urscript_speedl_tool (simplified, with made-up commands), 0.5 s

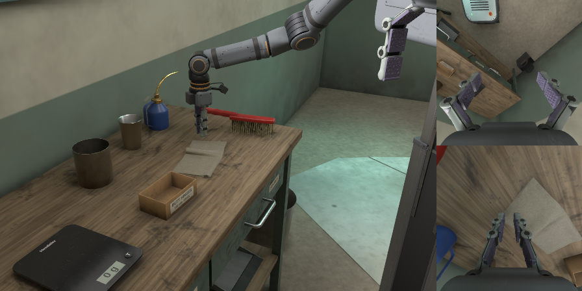R -59 551 1234, 0 100 0, 47 0 -88, 18. L 223 143 411, 0 100 0, 31 0 -95, 106. Camera 599, 0 44 90, 100 0 0

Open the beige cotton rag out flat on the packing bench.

right: speedl(in_tool([-0.034, -0.003, 0.047, 0.01, 0.01, -0.31]), a=5)
right: rq_move(203)
left: speedl(in_tool([0.000, 0.000, 0.000, 0.00, 0.00, 0.00]), a=5)
left: rq_move(0)
